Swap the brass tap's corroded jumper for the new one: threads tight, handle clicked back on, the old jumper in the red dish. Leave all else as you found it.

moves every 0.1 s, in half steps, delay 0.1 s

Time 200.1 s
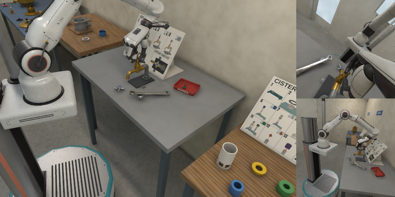C538 R483646518498600497419496441004t522545655i526578656m509564589r485560580l469560572e433544485

R500500500504590502500
R502498500504570502500
R500500498504546500500
R498500498504520500500t507512495
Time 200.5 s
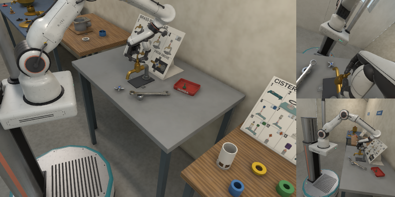C538 R484646519496600499400496497004t520545655i526578656m509564589r486561580l469560572e438544478

R498500496
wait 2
Rt504506498i501497499
R498498496t499500500i500499500
R498498494t500499500i500501500
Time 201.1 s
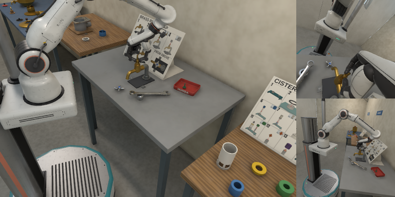C538 R484646519496600501400496501005t521545655i526578656m509564589r486561580l469560572e438543476

Rt500498500i499502500
R500500494t501498500i500503500
Rt501497500i500503500
Rt502497500i499509500m500499506r500497504l501497503
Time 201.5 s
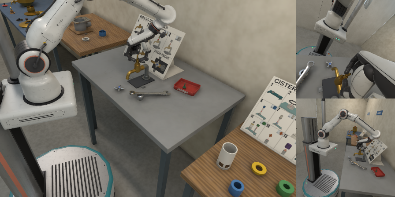C538 R484646519496600501400496501008t521543656i526580656m509564589r486561579l469560572e438543476

Rt502500499m500499508r500496505l500498504
Rt502503499m500500508r500497509l501497508
Rt502503499m499500508r500499507l501499505
R498494498m499499507r500500506
